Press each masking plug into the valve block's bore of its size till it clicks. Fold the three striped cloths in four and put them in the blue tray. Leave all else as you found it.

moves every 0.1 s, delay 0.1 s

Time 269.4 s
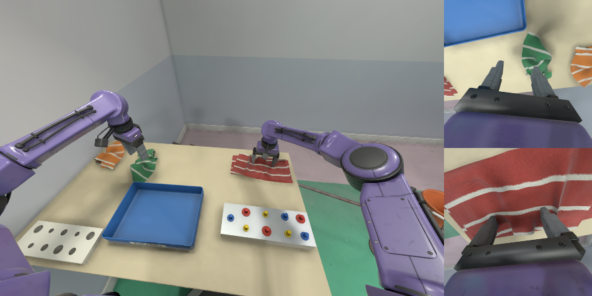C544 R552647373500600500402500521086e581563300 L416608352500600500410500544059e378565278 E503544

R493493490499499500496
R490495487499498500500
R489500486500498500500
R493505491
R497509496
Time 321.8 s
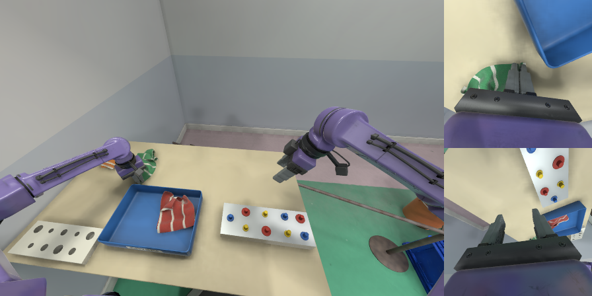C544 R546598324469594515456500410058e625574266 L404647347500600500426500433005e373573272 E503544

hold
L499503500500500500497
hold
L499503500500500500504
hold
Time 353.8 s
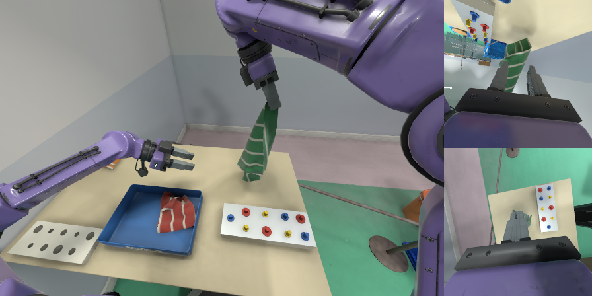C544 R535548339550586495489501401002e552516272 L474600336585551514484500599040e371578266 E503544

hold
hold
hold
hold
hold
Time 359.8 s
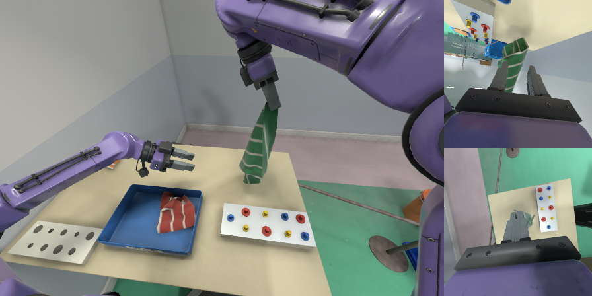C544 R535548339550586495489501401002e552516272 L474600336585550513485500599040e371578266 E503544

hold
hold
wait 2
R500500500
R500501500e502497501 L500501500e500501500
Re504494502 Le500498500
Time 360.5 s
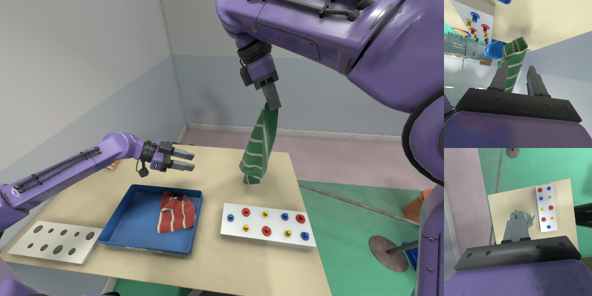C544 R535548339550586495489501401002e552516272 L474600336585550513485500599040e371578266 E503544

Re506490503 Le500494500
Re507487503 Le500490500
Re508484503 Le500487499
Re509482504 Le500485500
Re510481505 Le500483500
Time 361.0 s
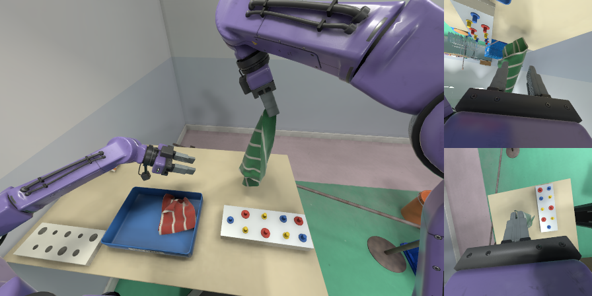C544 R535554339550586495489501401002e554517273 L474606336585550513485500599040e371581266 E503544

Re510480505 Le501483500
Re509480506 Le501482500
Re508480506 Le501482500
Re508481506 Le501482501
Re507481506 Le501483501
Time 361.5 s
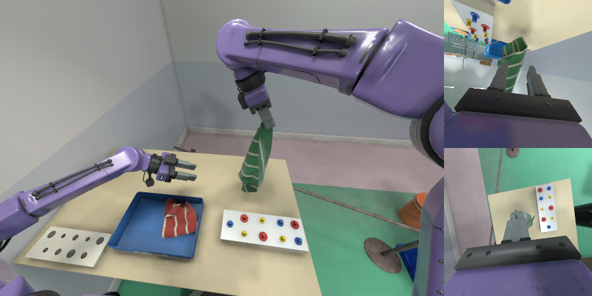C544 R535564339550586495489501401002e559518275 L474616336585550513485500599040e371584266 E503544

Re507481506 Le501483501
Re506481507 Le502483501
R500500500e506481507 Le502482502
Re505482507 Le502482502
Re505483507 Le502484502
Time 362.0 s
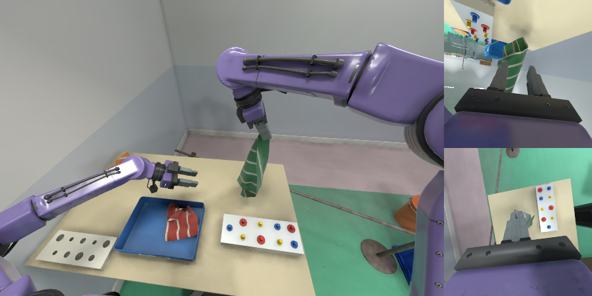C544 R535575339550586495489501401002e562521278 L474627336585550513485500599040e372587266 E503544

R501499500e504486506 Le502487502
Re502489505 L500499500e501489502
R500499500e501492503 Le501493501
Re500494502
hold
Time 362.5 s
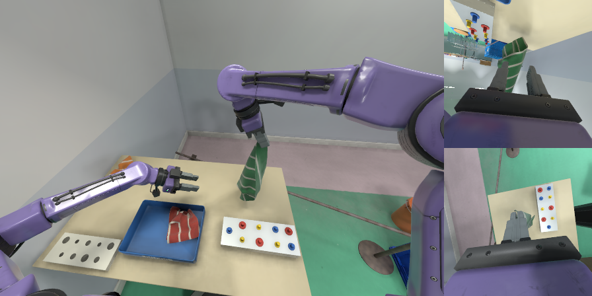C544 R535582339550586495489501401002e563522280 L474635336585550513485500599040e373588267 E503544

hold
hold
R501499499500502500500 L502499499
R501499499500504500500 L504499498501499499500
R501499498500508500500 L506499497501497499500
R501499498500510500500 L508499496501496499500
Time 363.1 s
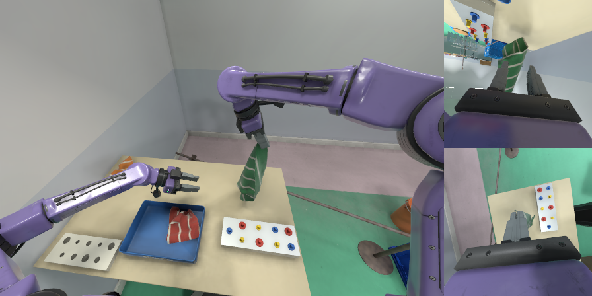C544 R535583339550586494487501401002e563522280 L475635336586550514484500599040e373588267 E503544

R502499497500513500500 L510498496500495499500
R503499496500515500500 L512498495501495498500
R503499496500516500500 L513498495501494498500
R502499496500517500500 L513498495501494498500
R502499496500517500500 L513498495501494498500
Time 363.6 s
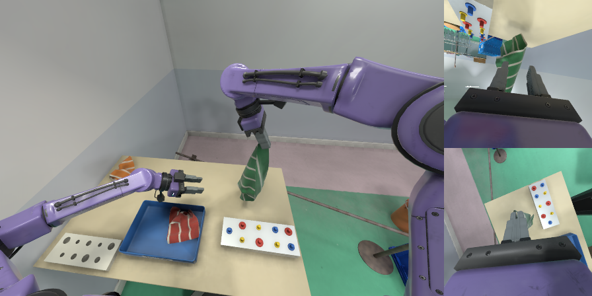C544 R536583338548586484467501405002e559521280 L479635334585548521477499597040e373588267 E503544

R502499496500517500500 L513498495501494498500
R502500497500517500500e497502502 L513499495501494498500
R502500497500517500500 L513498495501494498500
R502500496500517500500 L513498495501494498500
R502499496500517500500 L513498495501494498500
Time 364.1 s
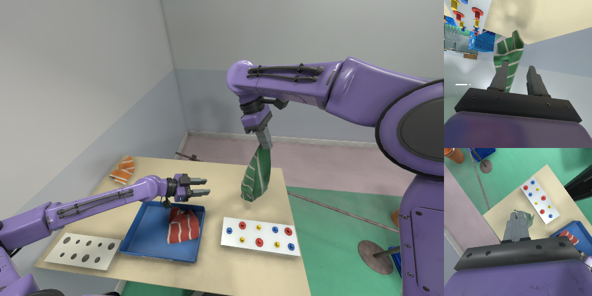C544 R537583336542587472443501418002e557522280 L485634332584545530468498595040e373588268 E503544

R501499496500517501500 L513498494501494498500
R501499497500517501500 L512498493501494498500
R502499497500517500500 L513498493501495498500
R502499497500517500500 L513498494501495498500
R502500497500517500500 L513499495501494498500
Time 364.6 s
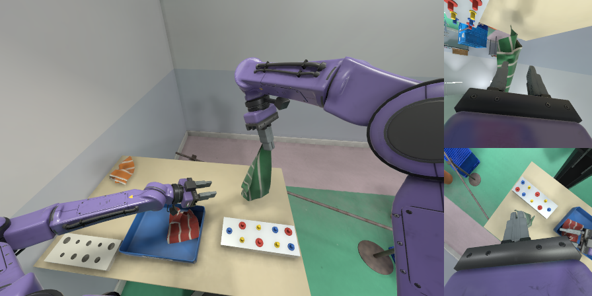C544 R538582335532587462424500435002e555522280 L491633329583542538459498591040e374589269 E503544

R501500497500516500500 L512498495501493498503
R501499497500516500500 L513498495501494498500
R501499497500517500500 L512498496501494498500
R501499497500517500500 L513498495501494498500
R501500497500517500500 L512498495501493498500
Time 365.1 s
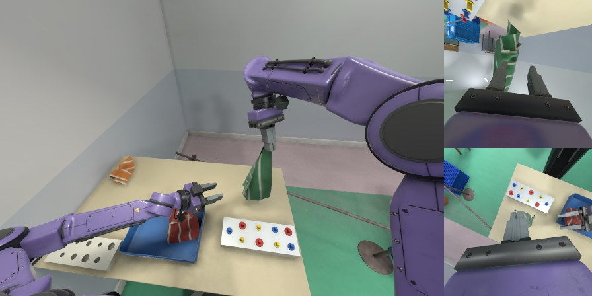C544 R538582333522587455410501457002e556522280 L497633327580539546451499587043e377600268 E503544

R501499497500517500500 L513498495502494498500
R501499498500517501500 L512498495502494498500
R501499498500517501500 L512498495501494498500
R502500498500517500500 L513498494501494498500
R501500498500517500500 L514498493501494498500e518533488
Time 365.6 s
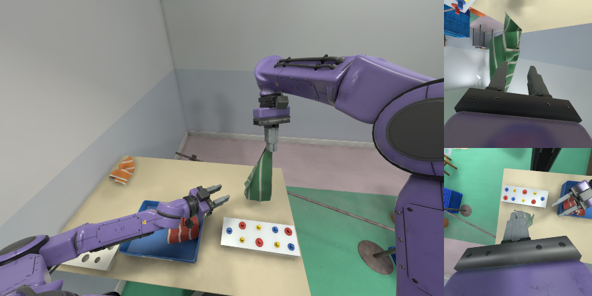C544 R539582332509587451401500483002e557521280 L502632325576535554443499582043e381611266 E503544

R501500498500516500500 L513498494501494498500e523541479
R501499498500515500500 L511498495501494498500e526543471
R501499498500513500500 L509499496501495498500e526539469
R501499499500510500500 L506499497501496499500e523531472
R500500499500507500500 L504500498501497499500e519523477
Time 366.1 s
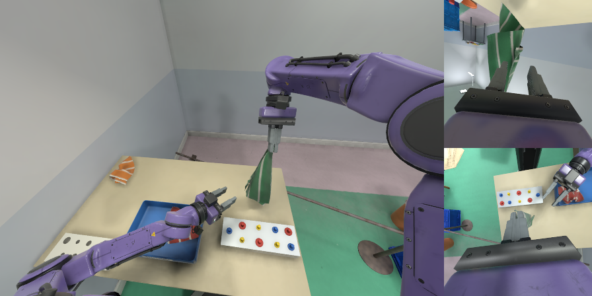C544 R539582331497587450400500508002e560520278 L508631322572532561436499576043e391627257 E503544

Le512513486
R500500500500502500500 L501500500
hold
hold
hold
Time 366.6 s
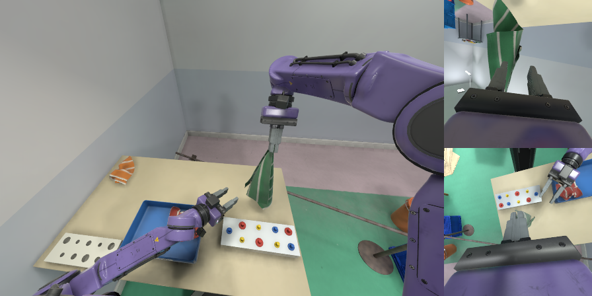C544 R539582331493587451401500514002e560519277 L509631322571531563434499575043e396633251 E503544

hold
hold
hold
hold
hold
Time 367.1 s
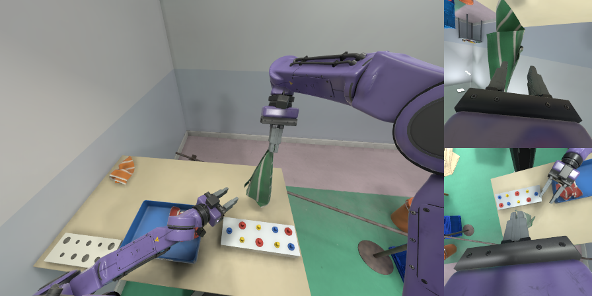C544 R539582331493587451401500514002e560519277 L509631322571531563434499575043e396633251 E503544

hold
hold
hold
hold
hold
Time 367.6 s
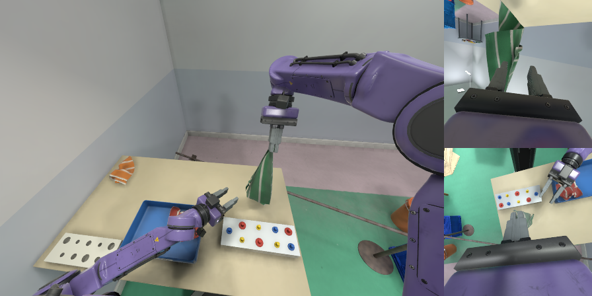C544 R539582331493587451401500514002e560519277 L509631322571531563434499575043e396633251 E503544

hold
hold
hold
hold
hold
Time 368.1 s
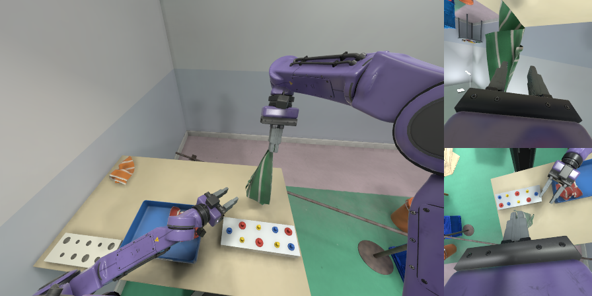C544 R539582331493587451401500514002e560519277 L509631322571531563434499575043e396633251 E503544

hold
hold
hold
hold
hold
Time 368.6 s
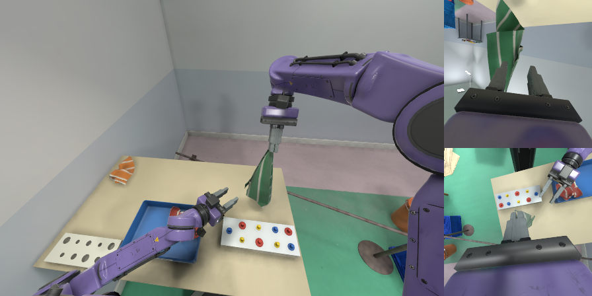C544 R539582331493587451401500514002e560519277 L509631322571531563434499575043e396633251 E503544

hold
hold
hold
hold
hold
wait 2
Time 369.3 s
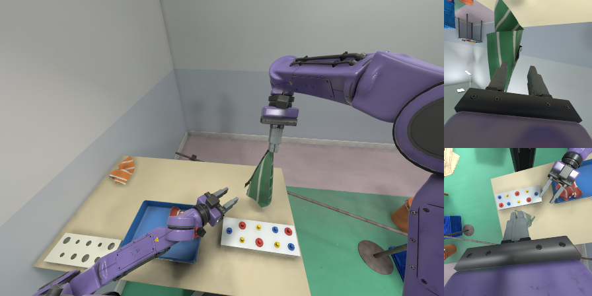C544 R539582331493587451401500514002e560519277 L509631322571531563434499575043e396633251 E503544

hold
hold
hold
hold
hold
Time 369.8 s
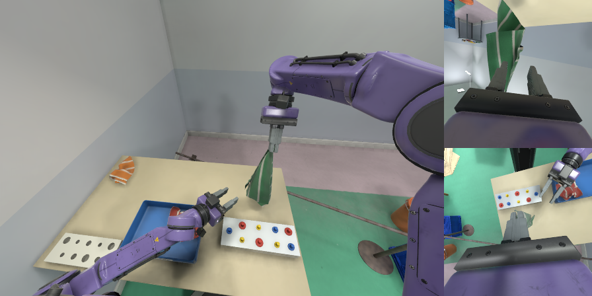C544 R539582331493587451401500514002e560519277 L509631322571531563434499575043e396633251 E503544

hold
hold
hold
hold
hold
hold
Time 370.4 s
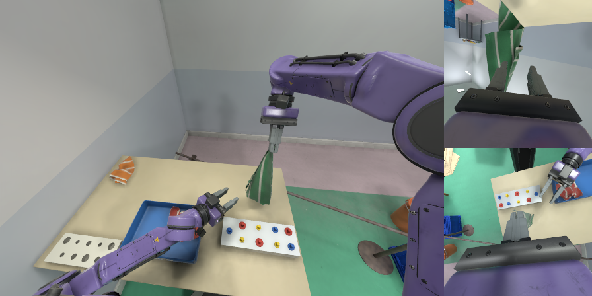C544 R539582331493587451401500514002e560519277 L509631322571531563434499575043e396633251 E503544

hold
hold
hold
hold
hold
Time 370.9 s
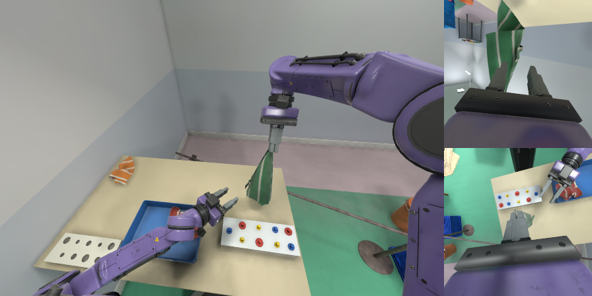C544 R539582331493587451401500514002e560519277 L509631322571531563434499575043e396633251 E503544

hold
hold
hold
hold
hold
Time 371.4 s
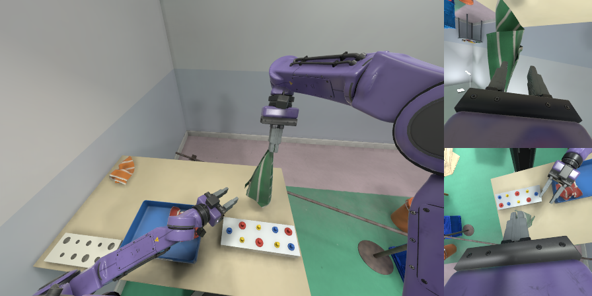C544 R539582331493587451401500514002e560519277 L509631322571531563434499575043e396633251 E503544

hold
hold
hold
hold
hold
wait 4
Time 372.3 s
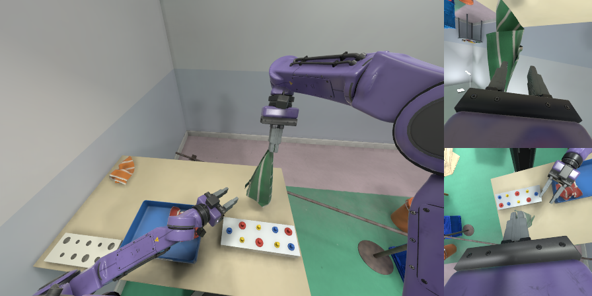C544 R539582331493587451401500514002e560519277 L509631322571531563434499575043e396633251 E503544

hold
hold
hold
hold
hold
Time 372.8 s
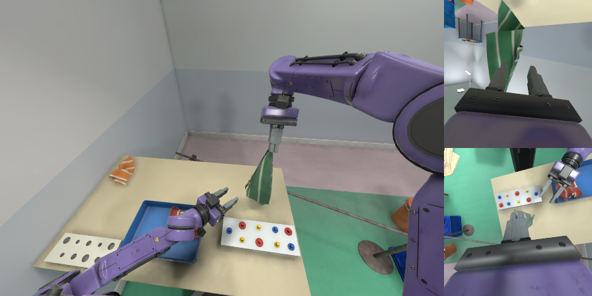C544 R539582331493587451401500514002e560519277 L509631322571531563434499575043e396633251 E503544

hold
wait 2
L503501501500499500500e512510490
L506502502500498499497e525520478
L511505504501496499500e545530460
L513506506502494499494e565533444
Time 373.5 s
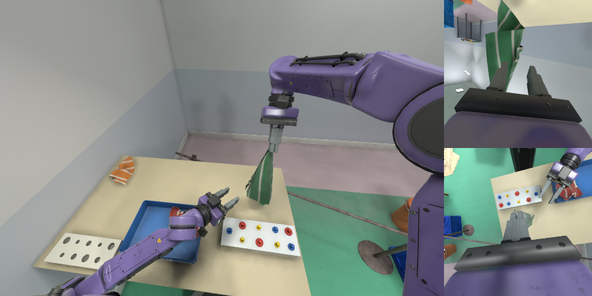C544 R539582331493587451401501514002e560519277 L510631322570530564433500574040e400636248 E503544

L516508509502492499500e590528428
L516510511502491499496e604514424
L513509511501492499500e586502444
R500500500 L507506507e549497471
hold
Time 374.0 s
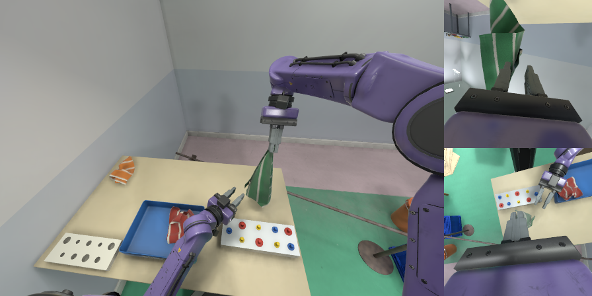C544 R539582331493587451401500514002e560519278 L517635327563528572425499566032e435646221 E503544

L499500501
hold
hold
hold
hold
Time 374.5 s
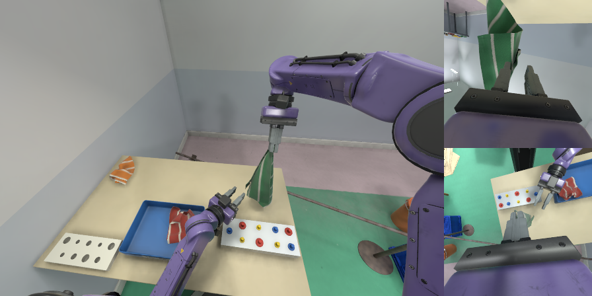C544 R539582331493587451401501514002e560519278 L517635327563528573424499565032e440645219 E503544

hold
hold
hold
hold
hold
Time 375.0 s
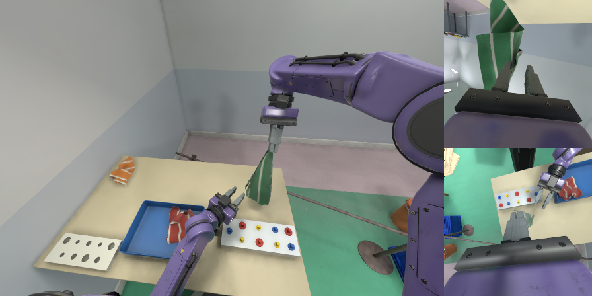C544 R539582331493587451401500514002e560519278 L517635327563527573424499565032e440645218 E503544

hold
hold
hold
hold
hold
